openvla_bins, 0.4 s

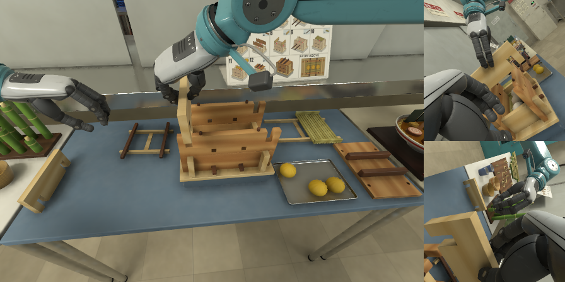R -59 -93 368, -6 27 96, -99 6 -8, 11, tips 15 33 124, 24 59 126, 7 60 126. L -250 -40 384, 39 57 72, -87 47 10, 23, tips 15 -28 124, 24 -66 125, 7 -66 125. Base. Head -5 45. Camera 497, 0 -71 -70

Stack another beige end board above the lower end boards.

212 109 146 129 124 130 0 128 128 128 128 128 128 128 128 128 128 128 128 128 128 128 61 128 128 128 128 128 128 128 128 128 128 128 128 128 128
